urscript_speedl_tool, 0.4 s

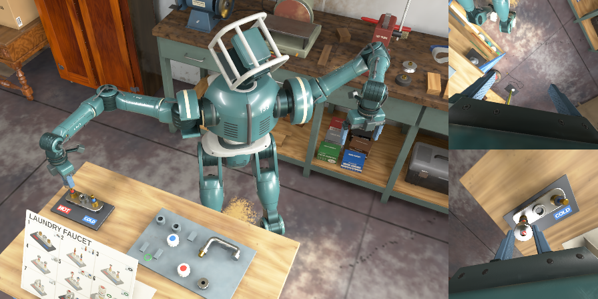R -599 1256 1041, 0 100 1, 71 1 -71, 37. L 460 1060 1064, 0 100 0, 98 0 18, 110. Base. Camera 1384, -1 72 69, 100 1 0

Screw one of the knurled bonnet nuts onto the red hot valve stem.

speedl(in_tool([-0.002, 0.000, 0.020, 0.00, 0.00, 0.00]), a=5) # right
rq_move(254) # right
speedl(in_tool([0.000, 0.000, 0.000, 0.00, 0.00, 0.00]), a=5) # left
rq_move(0) # left
set_base([0.000, 0.000, 0.000])
